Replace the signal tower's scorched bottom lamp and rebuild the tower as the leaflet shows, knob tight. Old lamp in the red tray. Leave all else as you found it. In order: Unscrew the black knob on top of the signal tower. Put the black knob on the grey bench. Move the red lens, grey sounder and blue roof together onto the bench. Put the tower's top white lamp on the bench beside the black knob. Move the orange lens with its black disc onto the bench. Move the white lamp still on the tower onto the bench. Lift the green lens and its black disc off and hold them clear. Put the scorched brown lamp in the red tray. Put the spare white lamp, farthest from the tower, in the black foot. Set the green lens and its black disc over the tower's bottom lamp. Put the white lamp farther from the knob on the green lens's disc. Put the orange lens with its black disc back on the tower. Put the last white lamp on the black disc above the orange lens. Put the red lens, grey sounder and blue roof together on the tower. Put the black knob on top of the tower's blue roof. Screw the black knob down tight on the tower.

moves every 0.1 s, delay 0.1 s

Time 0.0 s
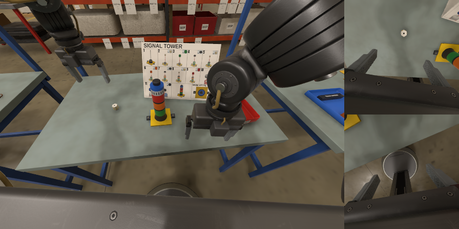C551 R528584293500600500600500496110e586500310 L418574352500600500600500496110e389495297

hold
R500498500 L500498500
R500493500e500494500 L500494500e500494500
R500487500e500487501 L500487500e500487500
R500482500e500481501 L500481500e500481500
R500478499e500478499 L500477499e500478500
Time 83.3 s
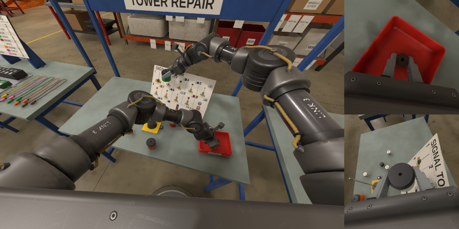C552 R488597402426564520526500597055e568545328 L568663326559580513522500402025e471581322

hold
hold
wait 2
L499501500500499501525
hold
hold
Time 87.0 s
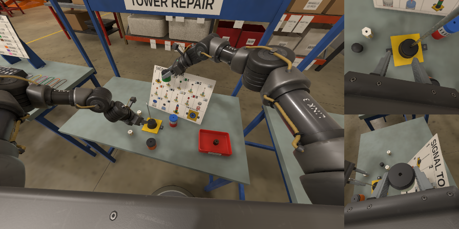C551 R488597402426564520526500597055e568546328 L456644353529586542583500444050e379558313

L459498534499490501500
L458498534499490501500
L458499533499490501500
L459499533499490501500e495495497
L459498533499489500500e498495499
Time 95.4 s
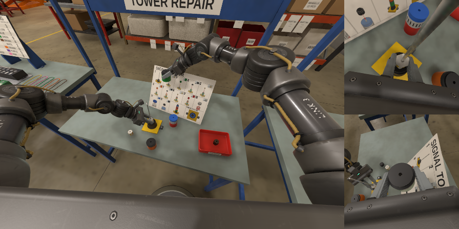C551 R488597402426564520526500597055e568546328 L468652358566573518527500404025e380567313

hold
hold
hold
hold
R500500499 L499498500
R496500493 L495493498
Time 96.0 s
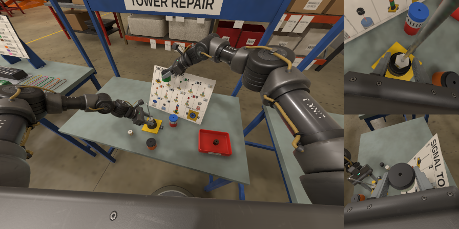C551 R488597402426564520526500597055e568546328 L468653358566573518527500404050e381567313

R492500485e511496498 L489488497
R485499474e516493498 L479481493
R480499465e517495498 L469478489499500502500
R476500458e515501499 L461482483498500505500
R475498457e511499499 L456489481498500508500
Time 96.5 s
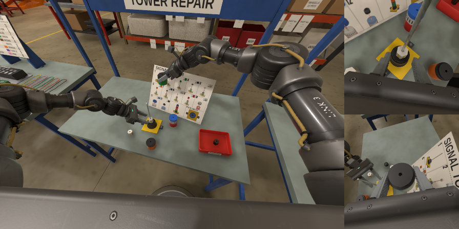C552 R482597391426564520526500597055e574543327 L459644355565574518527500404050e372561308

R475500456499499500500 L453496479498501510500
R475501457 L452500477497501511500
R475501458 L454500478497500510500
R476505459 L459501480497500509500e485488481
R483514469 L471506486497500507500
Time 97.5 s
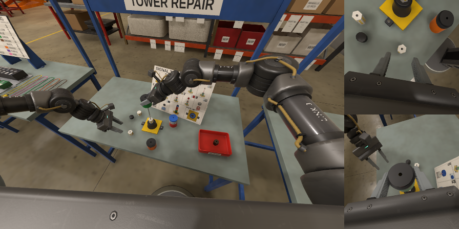C552 R463608358426564519525500597055e574552327 L426646340545588512527500404050e358553291

hold
hold
R501501500 L504505502501500497500
R501502500 L507509502502500493500
R501508500 L511514502503500489500
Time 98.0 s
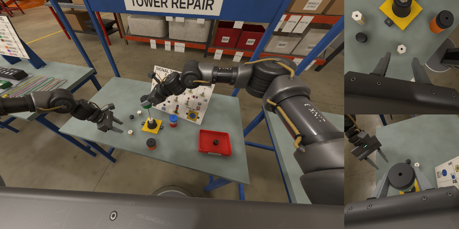C551 R463609358426564519525500597055e574552328 L427646340547587513527500404050e358553291

R500514500e498506500 L513519503504500487500
R500520500 L513523503503500487500
R500522500 L511523504503500489500
R501525500 L509522503502500493500
R501526500 L506520501e507512507
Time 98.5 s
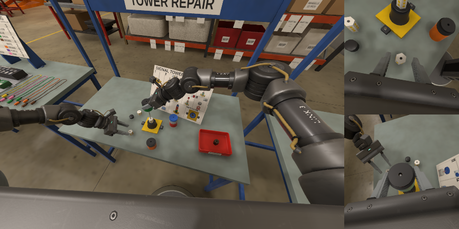C551 R464615359426564519525500597055e574557328 L433655342563576517527499404050e358564291

R500529500 L505517501
R500533500 L503514501
R501535500 L502508500
R500536500e495522496
R500535500e493520496
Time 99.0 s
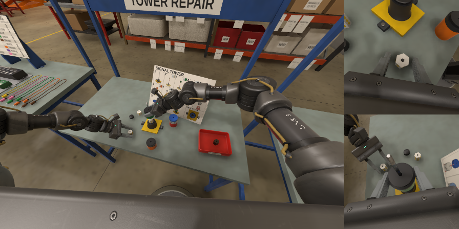C551 R463631359426564519525500597055e572569327 L435664342566573518526499404050e361569294

R500532500
R500525500
R501516500
R500507500
hold
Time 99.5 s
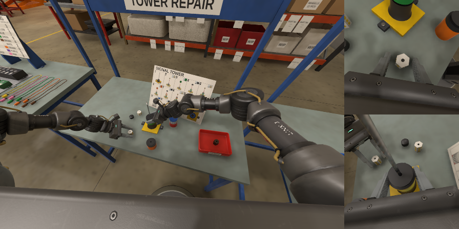C551 R463649359426564519525500597055e569579324 L436665342566573518526500404050e362569294

hold
hold
R500500500500500500525 L500501500500500500460
L500500500500500500460
L500500500500500500460
L500500500500500500460
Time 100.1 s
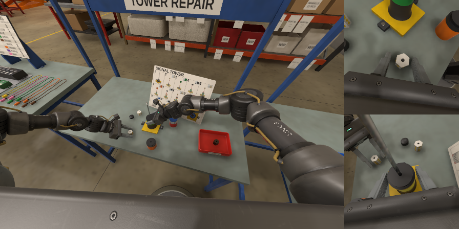C551 R463649359426564520526500597071e569579324 L436665342566573518526500404041e362569294

hold
hold
R504497499 L500496499
R510492497 L500488499
R518485495 L501476501
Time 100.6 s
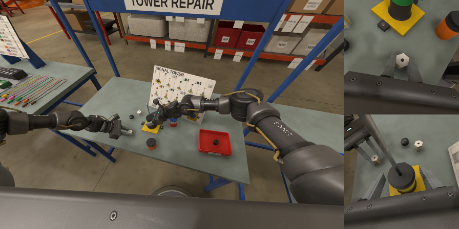C551 R464649358426564520526500597080e570579324 L435664342566573518526500404025e361569293

R526478493 L503464501
R527478491499500497500e524476503 L506456502
R521484491498499492500 L510452504
R513493483497499489500 L513453506e499476502
R505500467496500488500 L516454509e502477506
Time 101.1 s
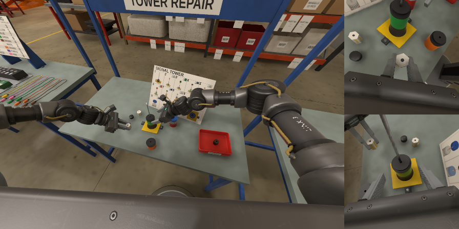C551 R475639355429568519525500597080e580569326 L437645343565573518527500404025e357560290

R501505454496500487500 L521455510e506478509
R501506448497500487500 L524455510
R502505448497500488500 L525455511
R502506451497500489500e472487503 L524456512
R501508461497500491500 L525457512
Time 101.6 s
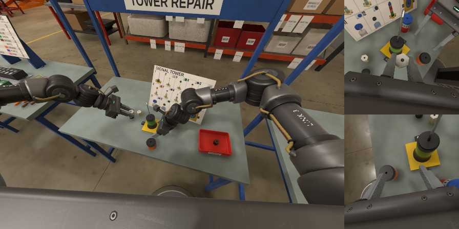C551 R478640332446583514526500597080e573561328 L449620349566573518527500404025e361547295

R500512477498500494500 L525461512
R500510489 L527471513
R501505496 L528485513
L525497512e517496517
L519503509e515498514
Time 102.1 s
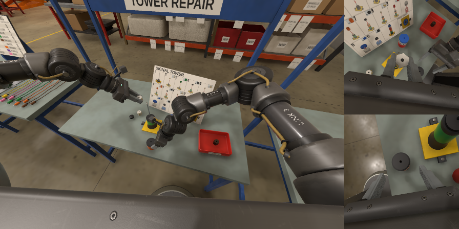C551 R478645320454588512526500597080e565560328 L463603356566573518526500404025e370539304

R499500500 L511503505e508500508
Le503500503
hold
hold
hold
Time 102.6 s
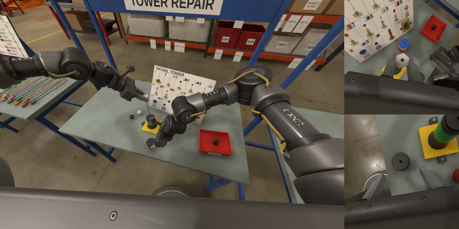C551 R478645320454588512526500597080e566560328 L468603358566573518526500404025e374538308

R498504500501500503500 L500501500
R496508501502500508500 L500503500
R495512501503499513500 L500510500
R494515502504499517500 L500516500
R493517502505500518500 L501522500
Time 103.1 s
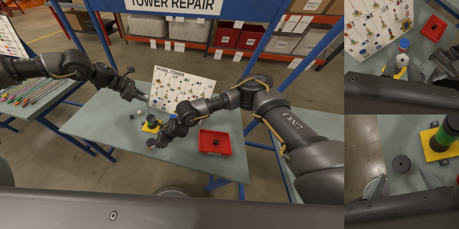C551 R477648320445582514525500597080e572568327 L468605358566573518526500404025e374539309

R492517503505501517500 L500525500
R488516504504501513500e513537485 L499527500
R485516504503500508500 L498535500
R485516506 L499550500e505523507
R487511507 L500542500e507518507
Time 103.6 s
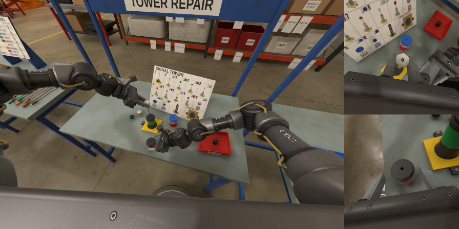C551 R470657322426565519525499597080e581590321 L468618360566573519527501404025e374548311

R493504502 L500536499e506520505
R498501498 L500534499e504521502
L500528500e504516502
L499519500
L500508500500500500500
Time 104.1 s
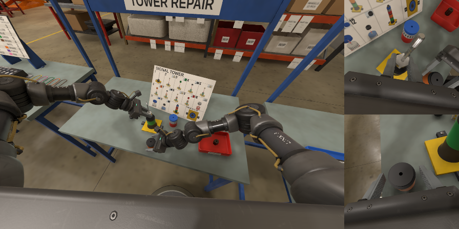C551 R467660323426564519525499597080e578593319 L468638359566573518527500404025e377559312

L500502499
hold
hold
R500500501500500500460 L500499500500500500525
R500500501500500500460
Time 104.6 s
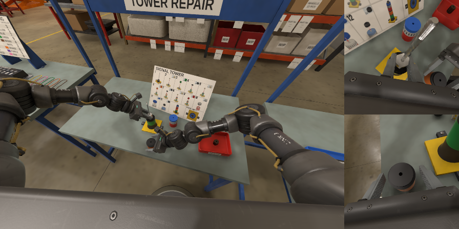C551 R467661322426564519525500597080e578593318 L468641358566573518527500404025e378560312

R500499500500500500460
R500499499500500500460
R501500500500500500460
R500500500500500500490
R500499500500500500490 L499499500
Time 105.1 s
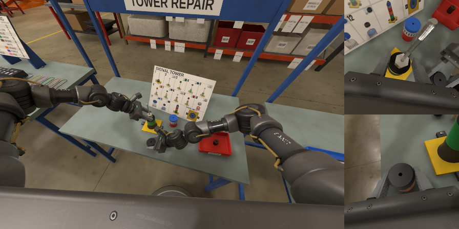C551 R467661323426564519525500597055e578593318 L468640358566573518527500404050e378560312

R500492500500500500490 L495495499
R500484500 L489488497
R500472500 L482480495
R500462502e502472512 L475475496500500502500
R500456505e500465513 L471482507499500506500
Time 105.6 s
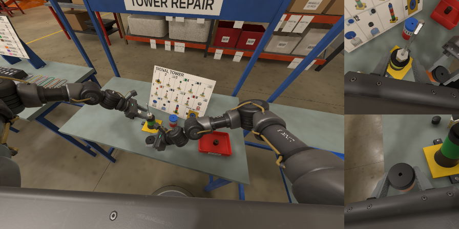C551 R467651323426564520525500597055e579588320 L462634357566573518527500404050e373557309

R499454508e500462512 L468493521497500509500
R499453513e498460510 L467500532497500509500
R499454515e500459509 L466503536498500507500
R498453518e500459507 L464504537498500506500
R497454519e500460505 L465509534498500507500
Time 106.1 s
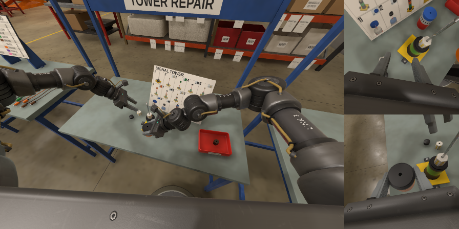C552 R467626329426564519525500597055e579567326 L444631371555582515527500404050e374548309

R497454519e499462503 L474521525499500508500
R498455521e499464501 L483532516499500508500
R498459526e498469500 L491531508499500505500
R497465533e497474499 L497522504500500503500
R496479539e494487500 L499512500
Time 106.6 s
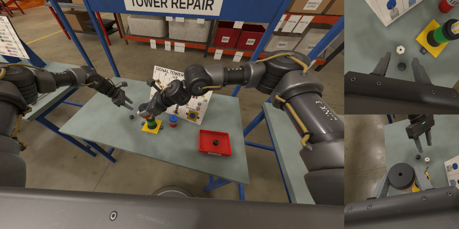C551 R465603341426565519525500597055e578548327 L433644381546588512526500403050e384552317

R496492542e490498501
R497509533e492507501 L500500500500499500500
R499521521500501501500
R500522510
R500517502
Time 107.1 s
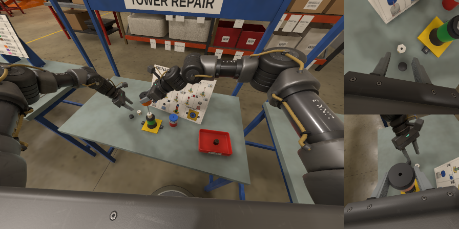C552 R464603358426564519525500597055e575546327 L433644381545588513527500404050e384553317

R500510499 L501500499
R500503499
hold
hold
L503504501501500497500
R500501500 L507509502502500494500
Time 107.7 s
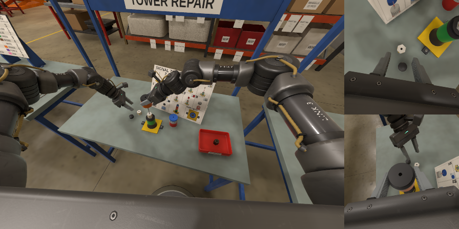C551 R464607358426564519525500597055e574550328 L433644381545588513527500404050e384553317

R500507500 L511515502503500489500
R500513500 L513519503503500486500
R500518500 L512522504503500487500e502528497
R500521500 L512523503503500489500
R501522499 L509522502502500493500
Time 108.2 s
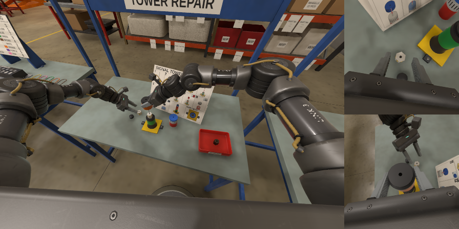C552 R464613359426564519525500597055e574554328 L439653383561577516527499404050e384565316

R501523499 L506521501
R502536499 L504518502
R500535501e494519499 L502516502
R501528500 L502507501501500500500
R501526500
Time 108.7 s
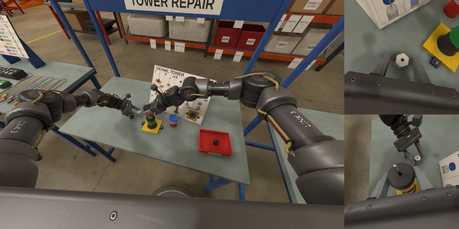C552 R464627358426564519525500597055e573564327 L442664383566573518527499404050e388575316

R500521500
R500514500
R500507500 L500501500
hold
hold
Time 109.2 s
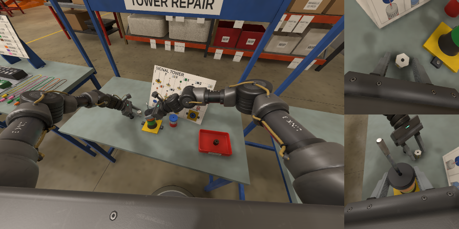C552 R464636358426564519525500597055e572571326 L442665383566573518526500404050e388576316

hold
R500501500500500499525 L500500500500500500460
L500500500500500500460
L500499500500500500460
L500500500500500500460
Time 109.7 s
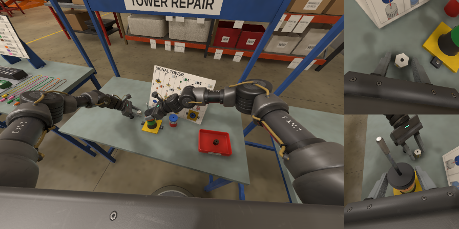C551 R464637359426564520525500597071e571571326 L442665383566573518527500404041e388576316

L500500500500500500466
hold
R501499499 L500499500
R505495498 L500492500
R511490497 L500483500
R519484495 L502470499
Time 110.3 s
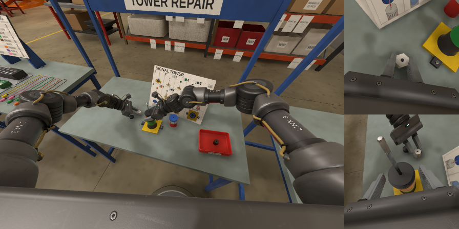C552 R464636358426565520525500597080e572570326 L442663383566573518526500404025e388575316

R526480494e528483499 L504459497
R533483494499500497500e530478498 L506454494
R540491497498500494500e528479497 L509453491
R544503501497499490500e522481497 L512453488
R546514504496499487500e514481498 L515454486
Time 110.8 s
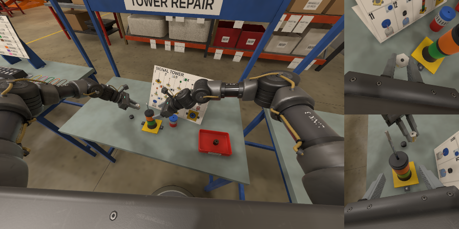C551 R480628356429568519526500597080e586561326 L444642381566573519527500404025e379561314

R547518506496500485500e509485499 L517455484
R545518506496500485500e506488499 L518455482e491475492
R542517505496500486500e503489499 L519455481e494474493
R535515504497500489500e501491500 L520455481e496474494
R522515503498500493500 L520460481
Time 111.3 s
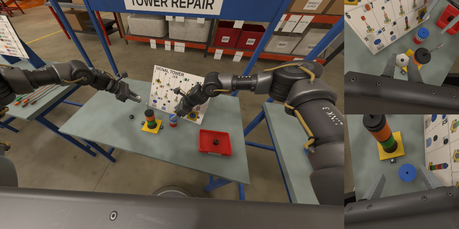C551 R504637359448585513525500597080e592553325 L454617372566573519527500404025e374547309

R510513501499500496500 L521465480
R503508500 L521479480
R500503500 L520492481
L516500484
L512503488
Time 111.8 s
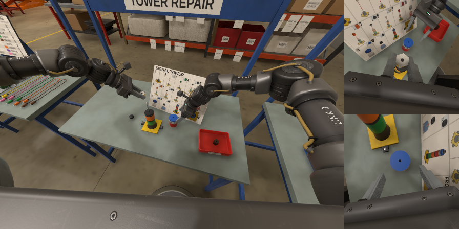C551 R510642360454588512525500597080e592554325 L464603363566573518527500404025e373539307

L507503493
hold
hold
hold
R496506501500500501500
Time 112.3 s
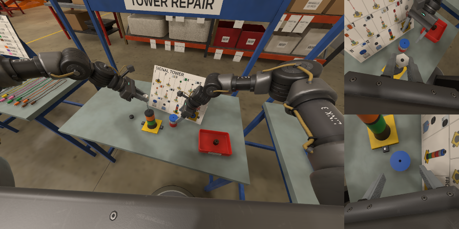C551 R510642360455588512525500597080e592554325 L468604358566573518526500404025e374540308

R492513502 L500501500
R487520503501500502500 L500508500
R484524505501500502500 L500515500
R486523504 L500520500
R488520503500500501500 L500523500e502509503
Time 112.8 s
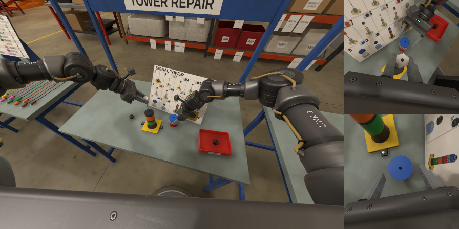C551 R504651361452587512525500597080e587561326 L468608358566573518526500404025e374542308

R491516502 L500524500
R493513501 L500524500
R496507501 L500527499
L500529499
L500523500
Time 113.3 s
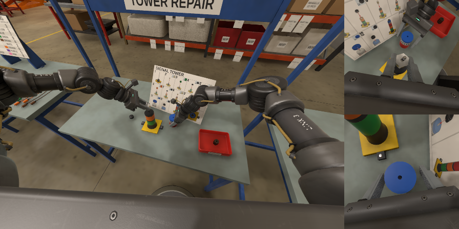C551 R500658362452587512525500597080e581567326 L468622358566573518526500404025e375549310

L500514500
L500507499
hold
hold
R500500500500500500460 L500500500500500500530
R500500500500500500460
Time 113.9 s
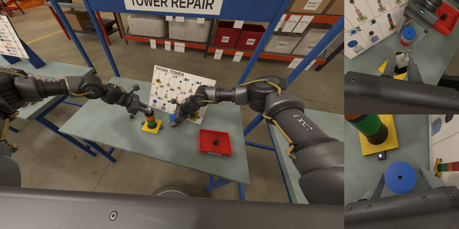C551 R500658362452587512525500597080e581567326 L468628358566573518526500404025e375553311

R500500500500500500460
R500500500500500500460
R500500500500500500460
R500500500500500500490
R500496500500500500490 L498497499
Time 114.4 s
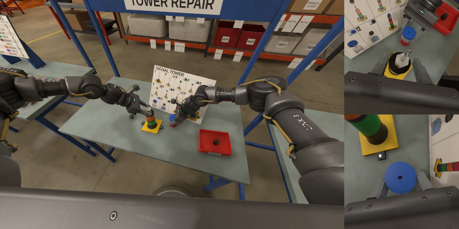C551 R500658362452587512525500597056e581567326 L468628358566573518526500404055e375553311

R500489500500500500490 L493491498
R500477500e505482501 L484484496500499501500
R499465499e505474502 L474477493499497502500
R496457499e503469502 L467478492498494505500
R493454499e501469501 L465486492497490508500
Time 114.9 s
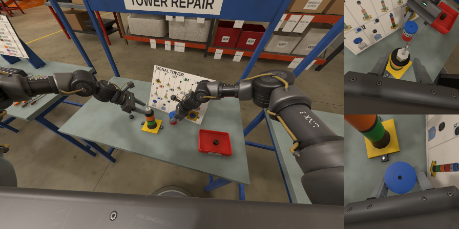C552 R500649362452587512525500597056e583561326 L461621357564574519529500404055e370549306

R490454499500500500500e499470501 L467495494496488510500
R487454499e495469500 L470502497495487511500
R484454498e490469500 L474507501494486511500e503488501
R481453498e489468499 L478510506494486511500
R480454498 L482516510494487511500
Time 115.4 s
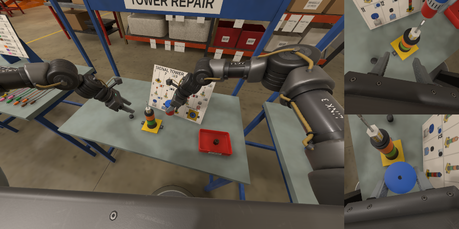C552 R495625362452587513525500597056e581543327 L445618354548584525547500412055e366541300

R480454498 L485521514493487510500
R477456498 L487523517492486510500
R471462497 L488524518492486509500
R463472496 L489524517492487509500
R457486496e460490497 L489524516492487509500
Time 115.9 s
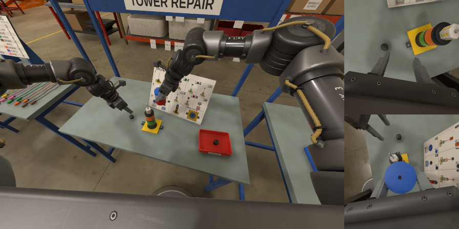C551 R481600360452587512525500597056e570529325 L436630362523595521570499429055e376541310

R461501496 L489524516492486508500
R473516497 L489523517491486507500
R486522499 L490523517490487507500
R496520500 L492523516491487506500
R501514500 L494521512493489505500
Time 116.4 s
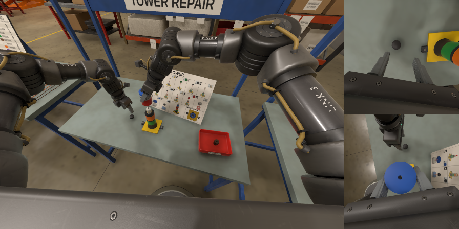C551 R465602358452587512525500597056e555531325 L430643371505600507586499449055e393547322

L495518507496494503500
L497513503498498501500
hold
hold
hold
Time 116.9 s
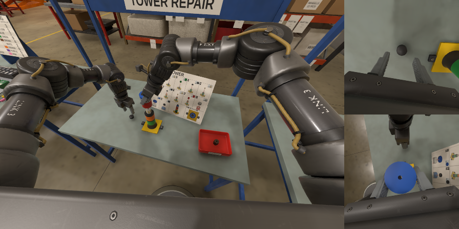C551 R464606358452587513525500597056e554533325 L427652375501600499591499458055e402553327

hold
hold
R500500499 L500504500500497500500
R500502499 L500509499500494500500e502505501
R500508500 L501516499500490501500e505510501
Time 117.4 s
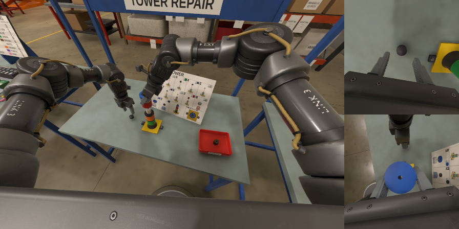C551 R464606358452587513525500597056e554533325 L427652375500600500592499460055e402554327

R500513500 L501520500500488501500e506515501
R501519500 L500523500500491500500e505518501
R501522500 L499521501501495500500e504516501
R500523499 L500518500e504512500
R500522500 L501513499
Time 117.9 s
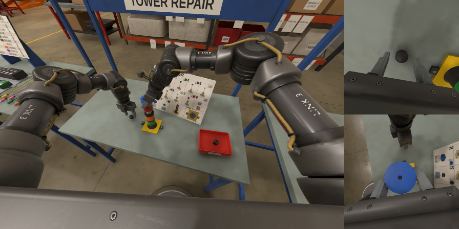C551 R464614358452587512525500597056e554539326 L427663375500600500597500475055e405562327

R500518500 L501507499
R500513499
hold
hold
R501500500
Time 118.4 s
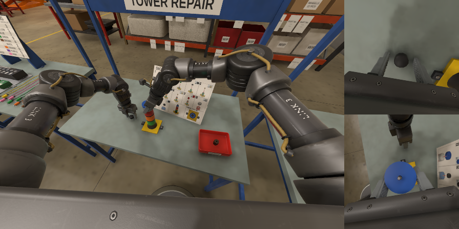C551 R464623358452587512525500597056e553545327 L427667375500600500597500475055e406564327

hold
R501500500500500500524 L500500500500500500460
L500500500500500500460
L500500500500500500460
L500500500500500500460
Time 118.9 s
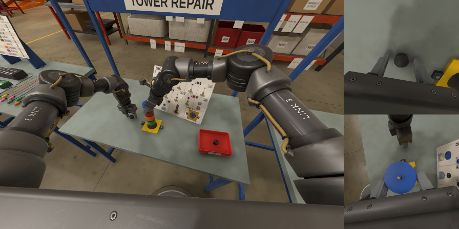C551 R464623358452587512525500597057e553545327 L427667375500600500597500475055e406564327

L500500500500500500461
hold
L500498500
R506500498 L500492500
R513500496 L501483500
